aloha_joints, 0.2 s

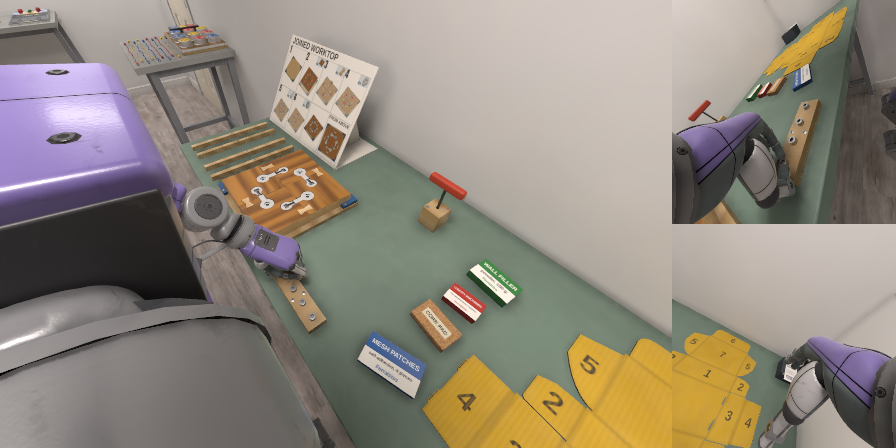R joints 89 123 -32 126 109 -79 24, 277 -417 400, 0 0 -100, 99 -17 0, 96, tips 15 -12 123, 21 106 124, 4 106 125, -13 107 122. L joints 102 123 -131 129 113 -20 -79, 197 346 12, 11 0 -99, -69 72 -8, 3, tips 17 -33 106, 18 -59 108, 6 -43 74, -10 -40 66. Torso joints 470. Base. Head 53 49. Camera 114 62 505, 39 52 -76, 80 -60 0
[1.785, 2.139, -2.281, 2.253, 1.979, -0.347, -1.374, 0.03, 0.017, -0.033, 0.106, 0.018, -0.059, 0.108, 0.006, -0.043, 0.074, -0.010, -0.040, 0.066, 1.552, 2.147, -0.555, 2.194, 1.908, -1.375, 0.424, 1.00, 0.015, -0.012, 0.123, 0.021, 0.106, 0.124, 0.004, 0.106, 0.125, -0.013, 0.107, 0.122, 0.470, 0.000, 0.000, 0.000, 0.927, 0.856]

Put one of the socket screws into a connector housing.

[1.788, 2.138, -2.285, 2.251, 1.979, -0.346, -1.378, 0.00, 0.017, -0.034, 0.105, 0.018, -0.055, 0.106, 0.006, -0.043, 0.071, -0.010, -0.040, 0.063, 1.552, 2.147, -0.554, 2.194, 1.908, -1.376, 0.424, 1.00, 0.015, -0.012, 0.123, 0.021, 0.106, 0.124, 0.004, 0.106, 0.125, -0.013, 0.107, 0.122, 0.469, 0.000, 0.000, 0.000, 0.925, 0.856]
